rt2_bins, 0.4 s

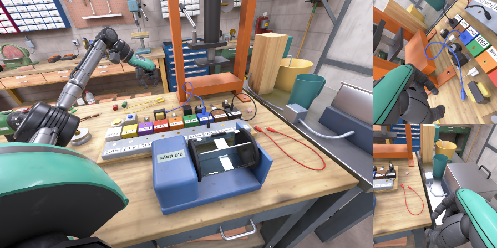R 477 -219 294, -14 46 -87, 96 30 0, 10, tips 15 29 124, 15 65 125, 6 44 74, -10 40 66, -21 39 60. L 505 577 179, 13 16 -98, -81 58 -1, 11, tips 15 -28 124, 15 -65 126, 7 -43 74, -10 -40 66, -22 -39 60. Base. Head 38 31. Camera 125 56 414, 60 53 -59, 61 -79 -8

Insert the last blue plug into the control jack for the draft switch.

0 128 128 128 128 128 128 228 128 128 128 128 128 128 128 128 128 128 128 128 128 128 128 142 107 116 104 142 179 226 128 128 128 128 128 128 128 128 128 128 128 128 128 128 128 128 128 128 128 128
